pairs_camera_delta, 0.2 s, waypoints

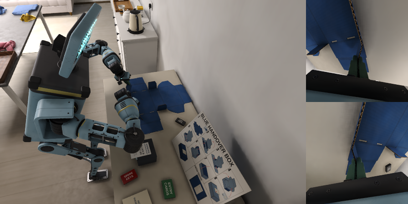R -104 85 1163, 38 60 71, 65 -71 26, 2. L -196 -146 1364, 32 46 83, -93 0 36, 2. Base. Camera 997, 3 -66 -75

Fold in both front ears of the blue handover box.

R: position x=+11 y=-8 z=+6 rotation rx=-5.1 ry=-10.3 rz=-9.8 grip=+1 | L: position x=+15 y=+3 z=-2 rotation rx=+3.3 ry=+6.4 rz=+13.8 grip=+1 | base forward=+0 left=+0 turn_left=+0.0
